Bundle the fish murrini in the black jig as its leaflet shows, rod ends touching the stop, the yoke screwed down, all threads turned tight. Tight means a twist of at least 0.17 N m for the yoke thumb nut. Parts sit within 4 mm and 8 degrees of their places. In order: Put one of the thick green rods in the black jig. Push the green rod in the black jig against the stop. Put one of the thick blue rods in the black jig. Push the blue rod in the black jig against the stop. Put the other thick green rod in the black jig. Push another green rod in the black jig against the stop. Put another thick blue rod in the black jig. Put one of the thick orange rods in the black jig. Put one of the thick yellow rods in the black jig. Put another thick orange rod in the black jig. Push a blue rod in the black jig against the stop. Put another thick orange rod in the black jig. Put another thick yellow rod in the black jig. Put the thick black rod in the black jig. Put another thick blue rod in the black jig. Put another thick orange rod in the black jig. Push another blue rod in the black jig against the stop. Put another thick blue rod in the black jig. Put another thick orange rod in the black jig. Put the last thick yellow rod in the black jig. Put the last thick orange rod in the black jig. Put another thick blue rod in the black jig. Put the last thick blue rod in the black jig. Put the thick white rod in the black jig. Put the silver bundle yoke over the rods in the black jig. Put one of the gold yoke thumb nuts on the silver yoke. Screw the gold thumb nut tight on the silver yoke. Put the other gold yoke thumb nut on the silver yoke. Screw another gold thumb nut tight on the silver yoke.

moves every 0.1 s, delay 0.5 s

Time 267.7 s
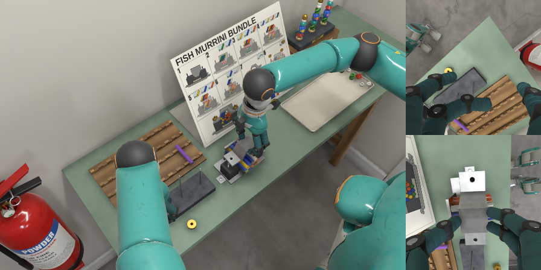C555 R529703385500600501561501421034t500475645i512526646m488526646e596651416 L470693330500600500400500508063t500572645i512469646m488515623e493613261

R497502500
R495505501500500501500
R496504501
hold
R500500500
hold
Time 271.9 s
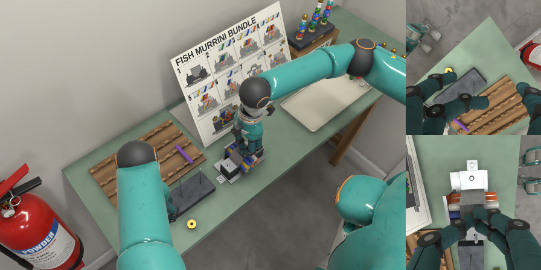C555 R528708385499600501561502421000t500494646i512507647m488507647e596654416 L471694330500600500400500507065t500567646i512470646m488500636e493613261

R549489517t500503499i500498499m500498499 L524533509503491500500t500485500
R549489517499500499500t500498500i500501500m500501500 L519534507502493500500t500487500
R549490517t500499500 L512530505501496500500t500488500e497507516
R549490517e553487509 L505523502501498500500t500496500
R550489518e557484504 L501513500t500497499i500504499m500503499
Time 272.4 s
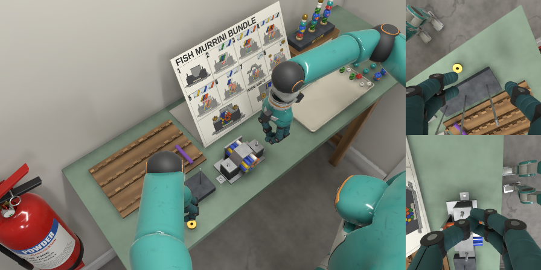C555 R551702393499600501562502421000t500499644i512504645m488504645e616652428 L484709335499600504400499492062t500550646i512471646m488472647e491616265

R549489517499500499500i500499500m500499500e557485499 Lt500497500i500500501m500499500
R548490516e557485495 Lt500495500i500500501m500499500
R547491516e556483490 Lt500495500
R540491515 Lt500495499i500504499m500504499
R530493511 Lt500498500i500500499m500499500
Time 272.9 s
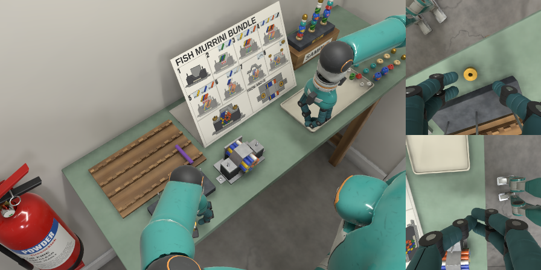C555 R578696403499600501562501421000t500497644i512505646m488505646e646646434 L490723337499600507401500485047t500536646i512471646m488472646e490620272

R516497505t500502500 Li500499500m500499500
R505499502
hold
Rm500498500
hold
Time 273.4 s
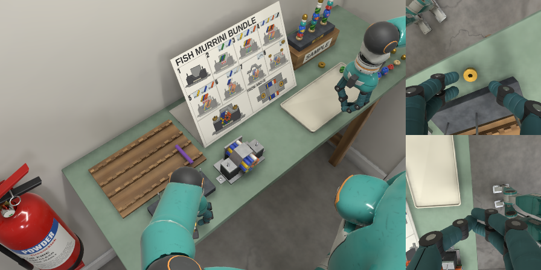C555 R601691410500600500562500421000t500497644i512505646m488505646e673637428 L490723337499600507401500485039t500529645i512473646m488473646e490620272

Rt500501499
hold
hold
Ri500498499
hold
L501502501
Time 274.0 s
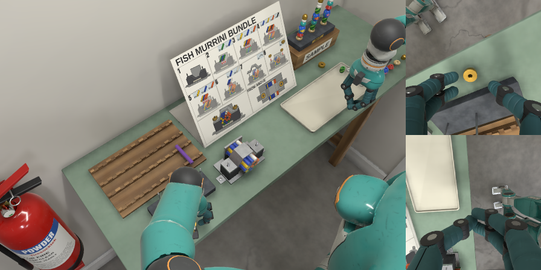C555 R603691411500600500562500421000t500497645i512505646m488505647e675636428 L490723337499600507401500485041t500530645i512471647m488471646e490620272

Ri500498500 L501505501
L501506501
L501505500
L501505500
L501506501
Ri500499499 L500506501
L500506500
L500505500
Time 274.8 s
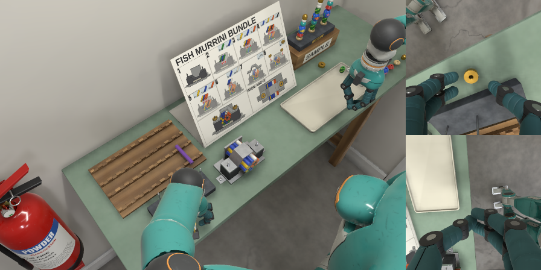C555 R603691411500600500562500421000t500497645i512505646m488505646e675636428 L491725337499600507401500484041t500530645i512471647m488471646e489621273

L500505500
L500505500
L500506500
L500506500
L500506500
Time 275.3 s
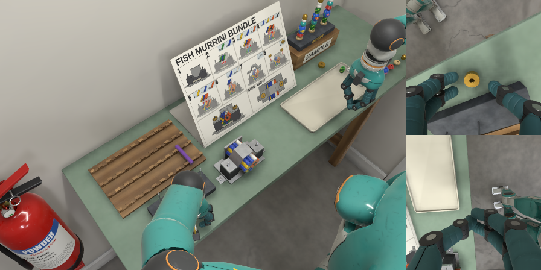C555 R603691411500600500562500421000t500497645i512505646m488505646e675636428 L491728338499600507401500485041t500530645i512471647m488471646e489622274

L500505500
L500505500
L500500500
hold
hold
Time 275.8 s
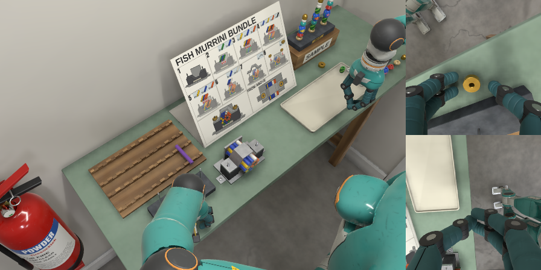C555 R603691411500600500562500421000t500497645i512505646m488505646e675636428 L491731338499600507401500485041t500530645i512471647m488471646e488624276

hold
hold
hold
Lt500495500i500505500m500504500
L499500500
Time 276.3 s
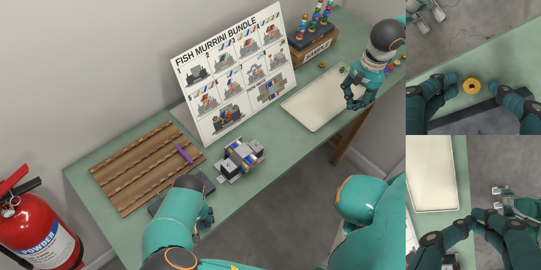C555 R603691411500600500562500421000t500497645i512505646m488505646e675636428 L491731338499600507401501485041t500530645i512471647m488471646e488624276

Lt500495500i500505500m500504500
Lt500495500i500505500m500504500
Lt500495500i500505500m500504500
Lt500495500i500505500m500504500
Lt500495500i500505500m500504500
Lt500495500i500505500m500504500
Lt500495500i500505500m500504500
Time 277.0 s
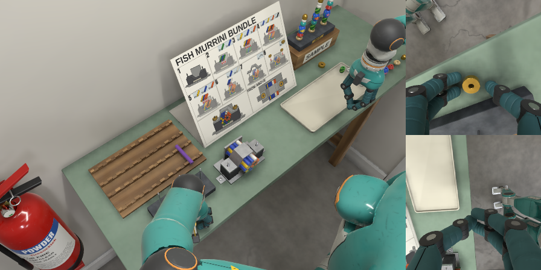C555 R603691411500600500562500421000t500497645i512505646m488505646e675636428 L491731338499600507401500485031t500524645i512476647m488475646e488624276

Lt500499500i500501500m500504500
Lt500501500m500504501
Lt500498499i500502499m500500501
Lt500491497i500507498m500503499
Lt500485494i500510496m500507496
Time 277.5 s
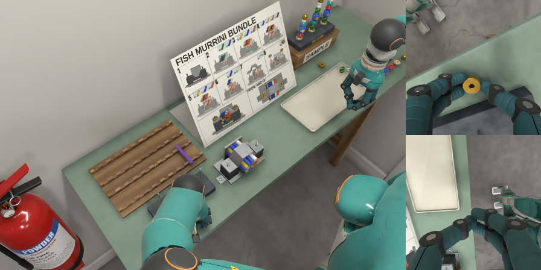C555 R603691411500600500562500421000t500497645i512505646m488505646e675636428 L491731338499600507401500485018t500517646i512482647m488481646e488624276

Lt500484493i500513495m500511495
hold
Lt500486494
hold
hold
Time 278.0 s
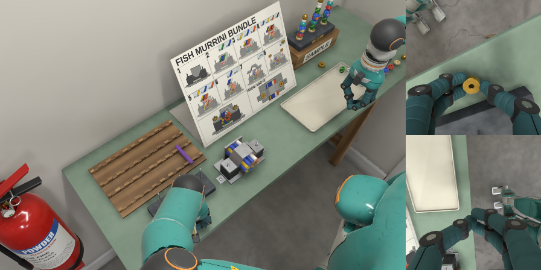C555 R603691411500600500562500421000t500497645i512505646m488505646e675636428 L491731338499600507401500485015t500515645i512483647m488483647e488624276

L503490501500501500500
L507481504500504500500
L517478511500511500500
L528480517499519500500
L534482522500524500500
L535484525500525500500
L531484530500527500500e508494528
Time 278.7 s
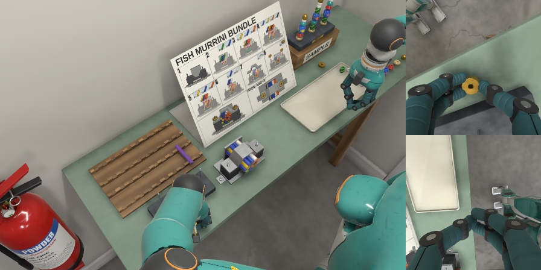C555 R603691411500600500562500421000t500497645i512505646m488505646e675636428 L492728338499600507401500486014t500515645i512483646m488483646e489622275

L525484534500528499500e509496531
L517484539500527499500
L511484543500526500500
L506485542500525500500
L503488537500522499500
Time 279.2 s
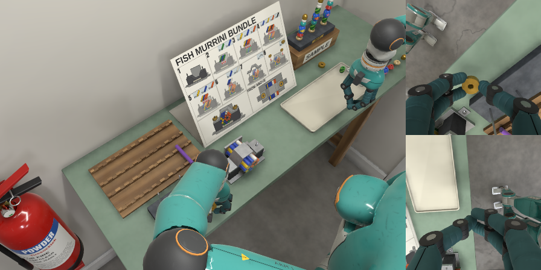C555 R603691411500600500562500421000t500497645i512505646m488505646e675636428 L508718349501600507403500526014t500515645i512483646m488483646e492618286

L501496526500516499500
L501503516501510500500
L500504508
hold
hold
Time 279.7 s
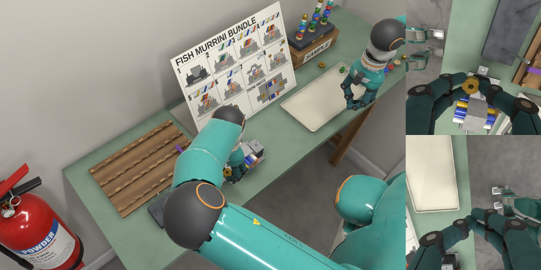C555 R603691411500600500562500421000t500497645i512505646m488505646e675636428 L515710371505600504427501569014t500515645i512483646m488483646e497621302

hold
L501503501
L502505501
L503506501
L503504501
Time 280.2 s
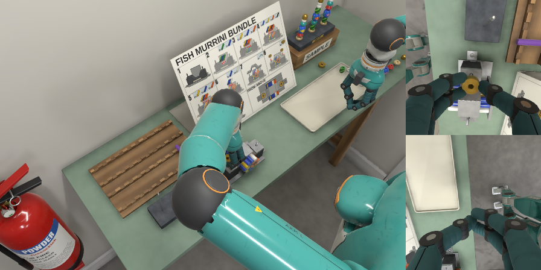C555 R603691411500600500562500421000t500497645i512505646m488505646e675636428 L516710377506600504437500577014t500515645i512483646m488483646e498623306

L501502501
hold
L500500500
hold
L500500500
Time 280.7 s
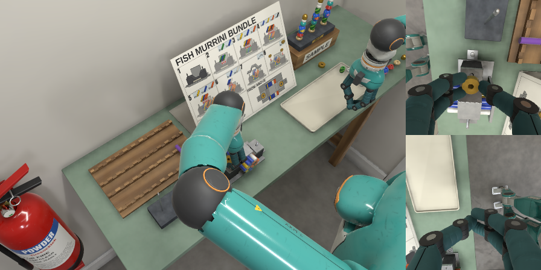C555 R603691411500600500562500421000t500497645i512505646m488505646e675636428 L517712377506600504437500577014t500515645i512483646m488483646e498624307

L500502500
L500505500
L500506500
L500506500
L500506500
L500506500t500487495i500512496m500512496
L500506500
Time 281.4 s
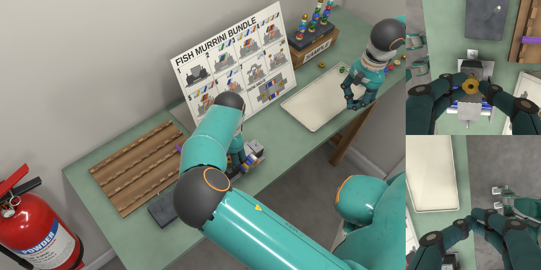C555 R603691411500600500562500421000t500497645i512505646m488505646e675636428 L517713378506600504437500577014t500515645i512483646m488483646e498625307

L500505501499500501500
L500503501
L500502501500500500500
hold
hold
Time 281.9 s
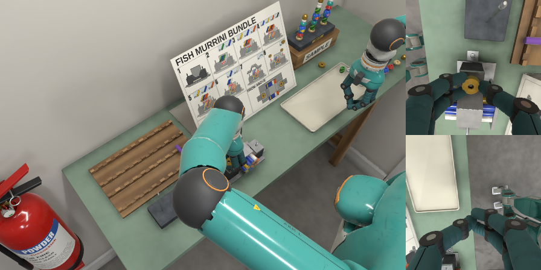C555 R603691411500600500562500421000t500497645i512505646m488505646e675636428 L517716377506600504437500577014t500515645i512483646m488483646e498627308

L500500500
hold
hold
hold
L500500500
hold
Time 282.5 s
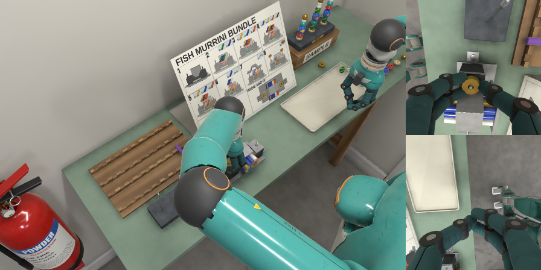C555 R603691411500600500562500421000t500497645i512505646m488505646e675636428 L517717377505600504437500577014t500515645i512483646m488484646e499627308

hold
hold
Lt500490496i500509497m500509496
Lt500497499i500503499m500503499
Lt500501500i500499500m500499500
Lt500502500i500498500m500498500
Lt500503500i500497500m500497500
Lt500504500i500496500m500496500
Lt500513500i500487500m500488500
Lt500520500i500480500m500480500
Lt500518500i500484500m500484500
Lm500490500
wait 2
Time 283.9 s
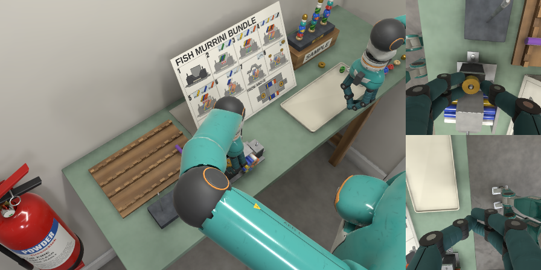C555 R603691411500600500562500421000t500497645i512505646m488505646e675636428 L517717377505600504437500577024t500520645i512479646m488479646e498627308

hold
hold
L496501507498501503500
L492501514496502505500
L490501513497502504500
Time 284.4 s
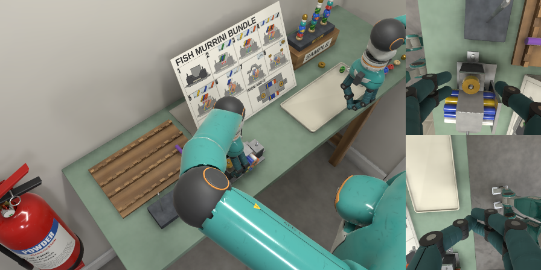C555 R603691411500600500562500421000t500497645i512505646m488505646e675636428 L517717377505600504437500577061t500540645i512461646m488462646e498627308

L489500507
L488500499
L487500495
L486500496i500502500m500505500
L485500500m500509500
L487500505m500512500
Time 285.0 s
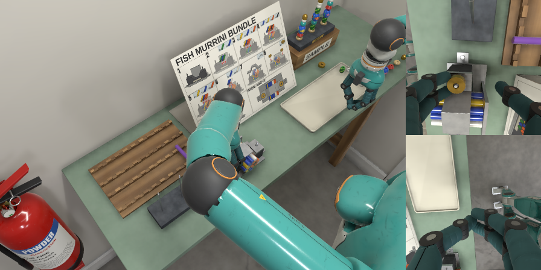C555 R603691411500600500562500421000t500497645i512505646m488505646e675636428 L513718382500600499438501579064t500540645i512459647m488459646e501629314

L489499509m500515500
L491499512m500519500
L492499513m500522499
L491499506m500522498
L489500492m500506499
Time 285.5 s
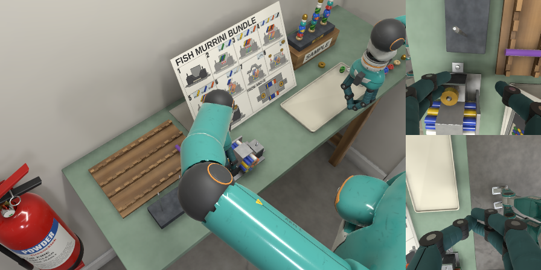C555 R603691410500600500562500421000t500497645i512505646m488505646e675636428 L507718380500600499439501579067t500540645i512461647m488450647e500630312

L498500479m500495501
L513501475m500491501
L526500485
L532500498m500496500
L526500511
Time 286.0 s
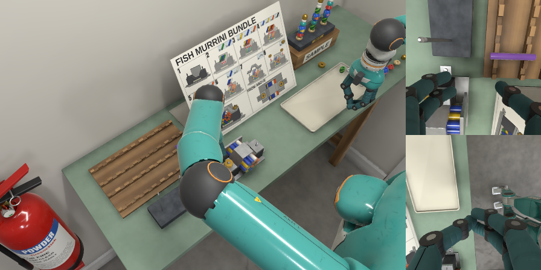C555 R603691411500600500562500421000t500497645i512505646m488505646e675636428 L502717383500600500439500579057t500540645i512461647m488471645e499631312

L514500519
L501500516
L491500508
L488500500
L487500496
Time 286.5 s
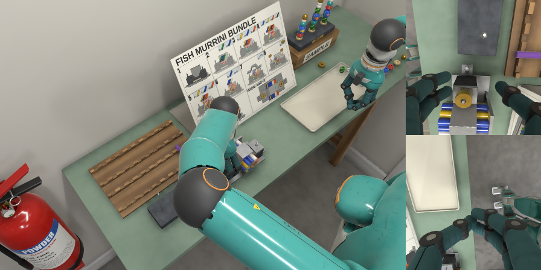C555 R603691411500600500562500421000t500497645i512505646m488505646e675636428 L513717378499600500438500579061t500540646i512461647m488462646e499627310

L486500496
L485500499m500509500
L486500504m500512500
L489500508m500516500
L491500512m500519499
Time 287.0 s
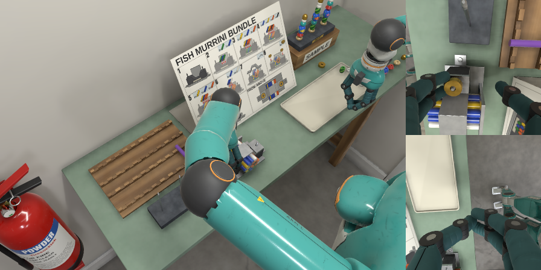C555 R603691411500600500562500421000t500497645i512505646m488505646e675636428 L511717381500600500438500579066t500540646i512460647m488454647e500629313

L492499513m500522499
L490499506m500523498
L489500493m500511499e496496493
L498500480m500496501
L513500475m500491501
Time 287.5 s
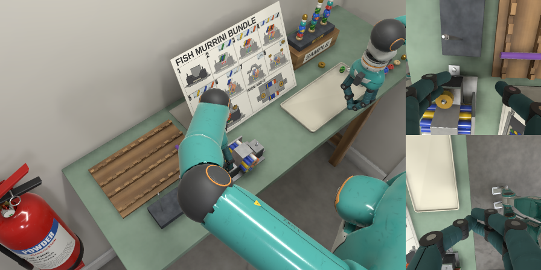C555 R603691410500600500562500421000t500497645i512505646m488505646e675636428 L505718382500600499439501579067t500540645i512461647m488450647e500631313

L525500484
L532500498
L526500512
L514500519
L501501516
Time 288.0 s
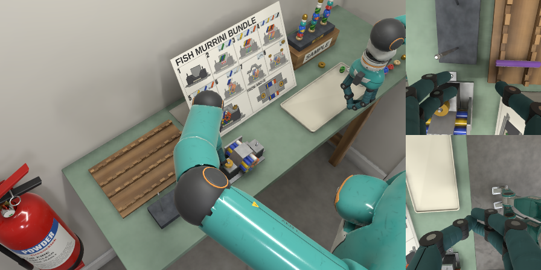C555 R603691411500600500562500421000t500497645i512505646m488505646e675636428 L504718377500600500439500579059t500540646i512461647m488466646e498628308

L491500507
L488500499
L487500496
L486500497m500505500
L485500499m500508500
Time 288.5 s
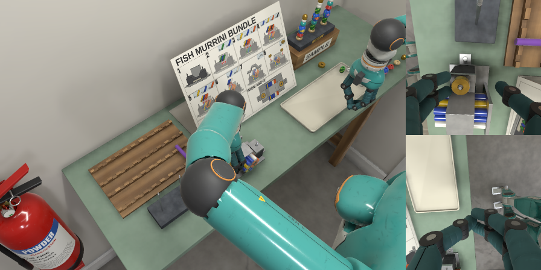C555 R603691411500600500562500421000t500497645i512505646m488505646e675636428 L514718381500600500438500579062t500540646i512461647m488462646e501628314

L486500504m500512500
L488500508m500515500
L490499512m500519500
L491499513m500523499
L490499506m500524499
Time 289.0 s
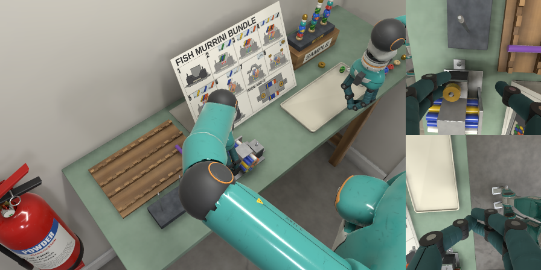C555 R603691411500600500562500421000t500497645i512505646m488505646e675636428 L509718380500600499438501579067t500540646i512461647m488451646e500629312

L490500493m500512499
L498500480m500497500
L512500475m500492501
L526500484m500491501
L531500497
